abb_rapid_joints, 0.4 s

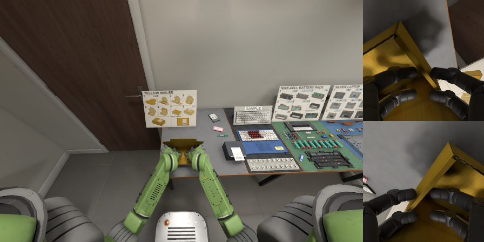R joints -23 -29 32 101 142 80 60, 487 -87 80, 63 1 -78, -41 85 -32, 18, tips 18 -17 131, 18 17 131, -18 17 131, -18 -16 130. L joints -29 -23 26 102 136 84 65, 486 58 80, 63 0 -78, 40 86 32, 18, tips 18 17 131, 18 -17 131, -18 -17 131, -18 16 130. Torso joints 784. Base. Camera 110 -1 808, 66 -1 -75, -1 -100 0
T_ROB_R: MoveAbsJ [-23.5,-28.6,32.0,100.6,142.2,80.4,60.0], vmax, fine, tool0;
T_ROB_R: g_MoveTo 17.9;
T_ROB_R: Set_thumb [18.0,-16.7,130.8];
T_ROB_R: Set_index [18.4,17.2,130.7];
T_ROB_R: Set_middle [-18.4,16.6,130.8];
T_ROB_R: Set_ring [-18.4,-16.2,130.2];
T_ROB_L: MoveAbsJ [-29.5,-22.9,26.2,102.0,136.4,84.5,64.8], vmax, fine, tool0;
T_ROB_L: g_MoveTo 17.8;
T_ROB_L: Set_thumb [18.5,17.1,130.7];
T_ROB_L: Set_index [18.4,-16.7,130.8];
T_ROB_L: Set_middle [-18.4,-17.2,131.1];
T_ROB_L: Set_ring [-18.4,16.4,130.5];
Set_torso [783.7];
Set_base [0.0,0.0,0.0];

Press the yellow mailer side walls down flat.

T_ROB_R: MoveAbsJ [-23.3,-27.4,28.8,98.0,143.7,74.8,63.4], vmax, fine, tool0;
T_ROB_R: g_MoveTo 17.6;
T_ROB_R: Set_thumb [18.0,-16.6,130.8];
T_ROB_R: Set_index [18.4,16.6,131.2];
T_ROB_R: Set_middle [-18.4,16.8,130.9];
T_ROB_R: Set_ring [-18.4,-23.2,133.1];
T_ROB_L: MoveAbsJ [-29.4,-21.9,23.1,99.3,137.9,78.8,68.8], vmax, fine, tool0;
T_ROB_L: g_MoveTo 17.9;
T_ROB_L: Set_thumb [18.5,16.5,130.7];
T_ROB_L: Set_index [18.4,-16.9,130.8];
T_ROB_L: Set_middle [-18.4,-17.3,131.0];
T_ROB_L: Set_ring [-18.4,23.0,132.9];
Set_base [-0.1,0.1,0.0];
